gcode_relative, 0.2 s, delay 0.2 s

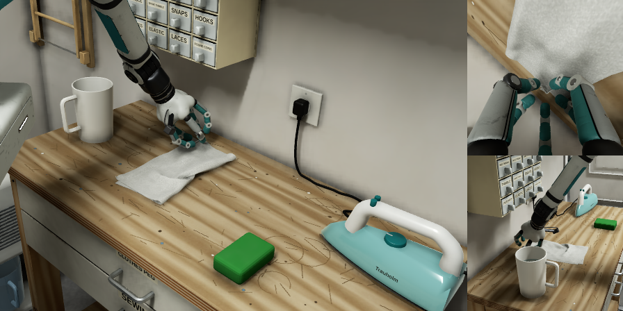R 464 585 39, 54 19 -82, -45 89 -9, 37, tips 0 -27 147, 25 -8 147, 15 21 146, -15 21 147, -25 -8 147. Camera 412 -636 676, 11 86 -49, 99 -9 7

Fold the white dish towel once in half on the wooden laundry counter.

G91 G1 X-12.4 Y-20.3 Z17.0 A1.4 B-0.4 C0.5 S36.5
